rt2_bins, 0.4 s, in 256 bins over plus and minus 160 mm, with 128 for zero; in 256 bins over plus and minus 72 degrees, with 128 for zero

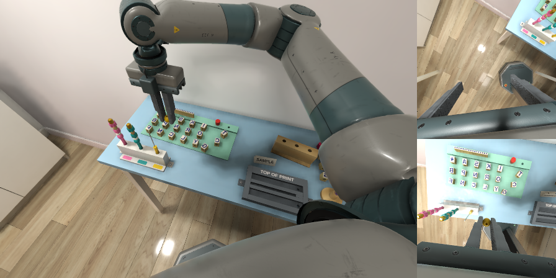R 518 -36 264, -1 -1 -100, -63 -78 1, 20. L 424 458 389, 0 0 -100, 0 -100 0, 128. Base. Camera 126 -23 650, 56 -21 -80, -35 -94 0

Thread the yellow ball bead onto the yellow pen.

0 138 165 120 128 128 134 225 128 128 128 128 128 128 0 128 128 128
